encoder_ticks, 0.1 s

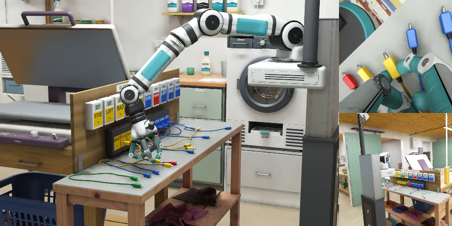R joints -43 75 61 21 62 36, 441 461 41, -42 4 -91, 90 -10 -42, 39, tips 0 28 100, 12 -2 143, 16 22 108, -16 22 108, -12 -2 143. Torso joints 831. Base. Camera -346 2206 562, 38 -91 -18, -92 -38 0
1562,2903,2741,2284,2759,2461,39,0,28,100,12,-2,143,16,22,108,-16,22,108,-12,-2,143,831,0,0,2048

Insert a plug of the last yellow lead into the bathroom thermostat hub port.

1571,2920,2690,2313,2769,2532,39,0,28,100,-4,0,132,16,22,108,-16,22,108,4,-2,132,831,0,0,2048
